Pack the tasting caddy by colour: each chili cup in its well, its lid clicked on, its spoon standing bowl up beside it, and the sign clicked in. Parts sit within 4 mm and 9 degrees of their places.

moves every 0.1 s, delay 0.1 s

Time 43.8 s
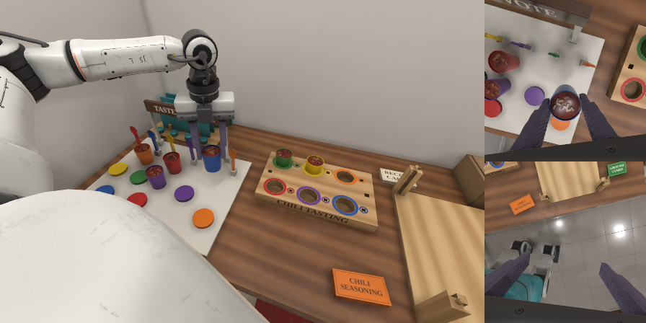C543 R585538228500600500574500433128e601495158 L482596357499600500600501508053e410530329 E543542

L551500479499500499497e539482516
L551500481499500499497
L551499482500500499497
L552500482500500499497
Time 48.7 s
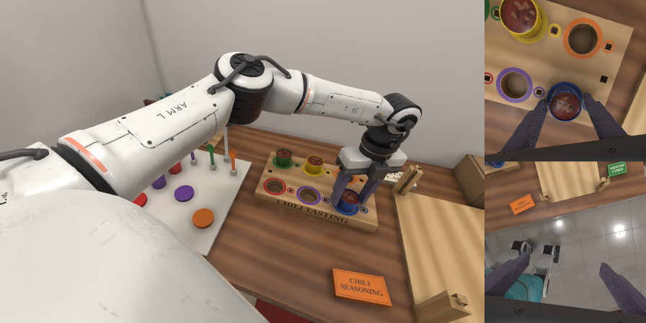C543 R585538228500600500574500433128e601495158 L572618337500600500600500508068e500534326 E543542

L497480500
L485474500e482479510
L470475500e468475517
L457483501e457479521
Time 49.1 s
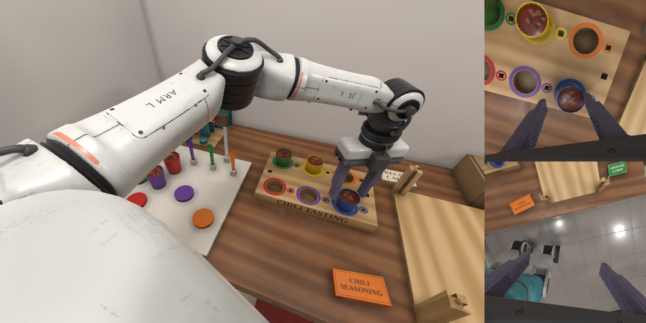C543 R585538228500600500574500433128e601495158 L568610337500600500600500508068e496530329 E543542

L450493501e452485520
L447498503
L447500505
L447500508
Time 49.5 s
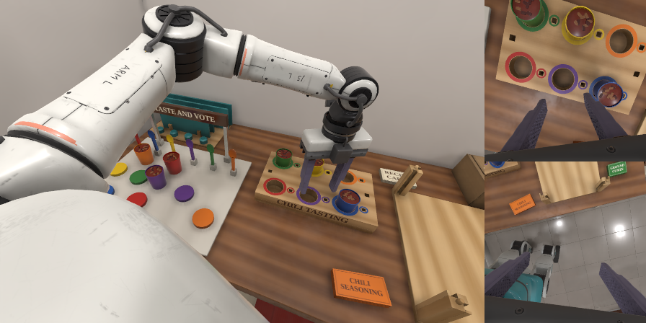C543 R585538228500600500574500433128e601495158 L546606338501600501600499508068e475522337 E543542

L447500511
L448500513
L448500514
L448500514e450502496
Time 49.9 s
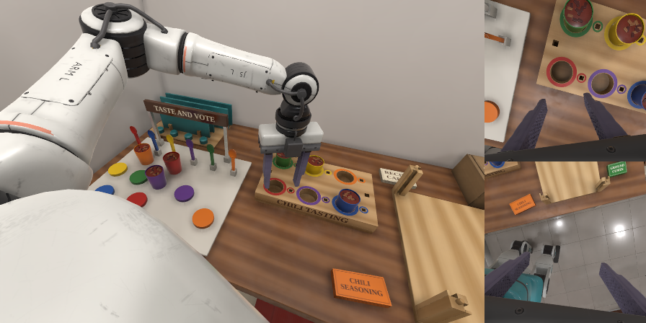C543 R585538228500600500574500433128e601495158 L523606343501600500600499508068e452522341 E543542

L449500515
L450500516
L450500517
L450499517
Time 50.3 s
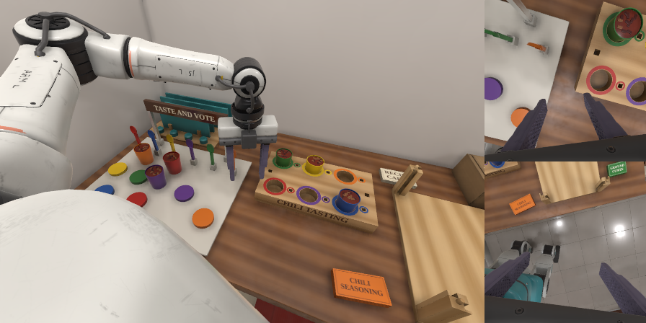C543 R585538228500600500574500433128e601495158 L501606349501600500600499508068e430524338 E543542

L450500517
L451500519
L451499520
L451499521
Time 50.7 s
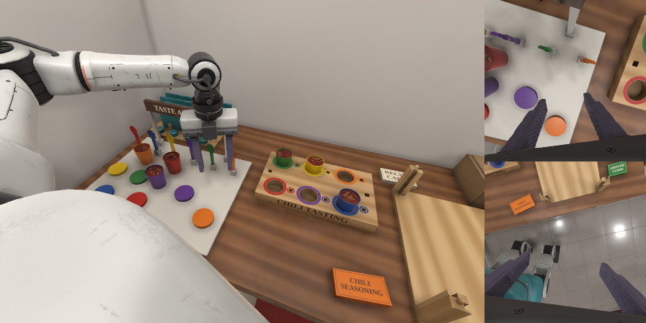C543 R585538228500600500574500433128e601495158 L479606357501600500600499508068e411531330 E543542

L452500523
L454500525
L455500527
L457499529
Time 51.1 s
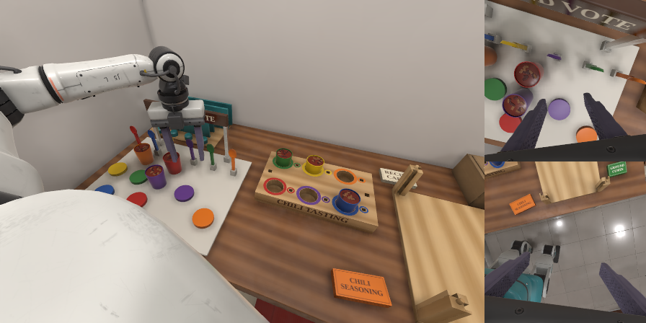C543 R585538228500600500574500433128e601495158 L458605368501600500600499508068e400538321 E543542

L461500528
L472503521
L483505513
L493504506
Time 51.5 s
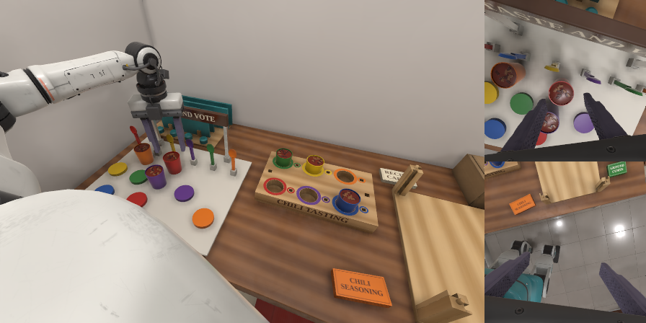C543 R585538228500600500574500433128e601495158 L443606378501600499600499508068e397539319 E543542

L498501502
hold
hold
L501506500
L500513499
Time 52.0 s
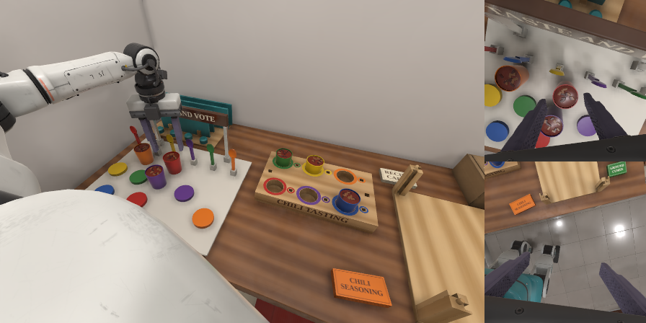C543 R585538228500600500574500433128e601495158 L442607379500600500600500508068e397539319 E543542

L500518499
L500520500
L500519500
L500516500
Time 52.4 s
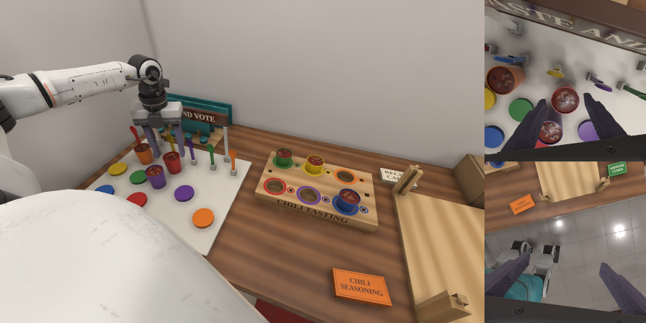C543 R585538228500600500574500433128e601495158 L442614379500600500600500508068e397540319 E543542

L500510500
L500506500
hold
hold
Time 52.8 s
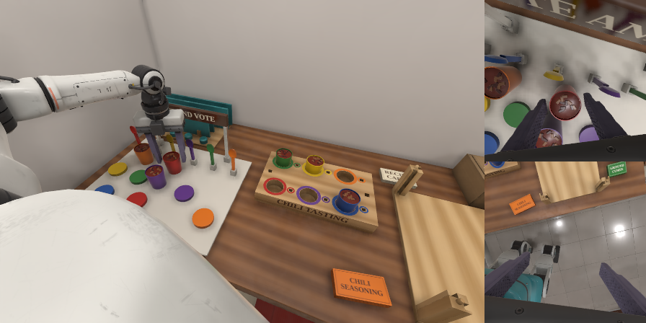C543 R585538228500600500574500433128e601495158 L442619379500600500600500508068e397540319 E543542

L500500500500500500483
hold
hold
hold
